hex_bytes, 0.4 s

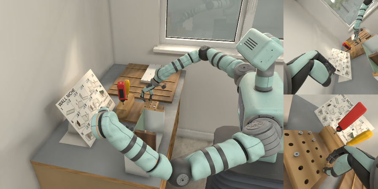R 20 833 1288, 0 100 -1, -100 0 -9, 20, tips 13 23 105, 20 55 106, 6 56 105. L -145 556 699, -12 91 40, 24 42 -88, 0, tips 18 -37 67, 14 -40 105, 5 -37 63. Base. Camera 912, -1 52 85, 100 2 0

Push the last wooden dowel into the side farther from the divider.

8007FF805800800800EA87F885C80280179A8018007A5801800800800800800800FFF800800800800800800800800800800800800
